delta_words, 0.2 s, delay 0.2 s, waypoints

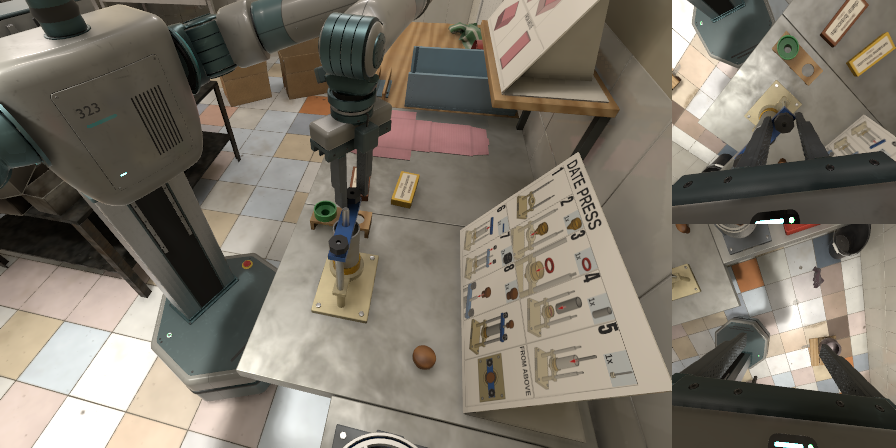R -356 231 37, 0 100 0, -61 0 -80, 128. L 15 427 452, 0 100 0, 78 0 62, 41. Base. Camera 1473, -2 75 66, 100 3 0

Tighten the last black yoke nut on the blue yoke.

R right 0 tipaway 0 L up 1 ccw 60 B501499500
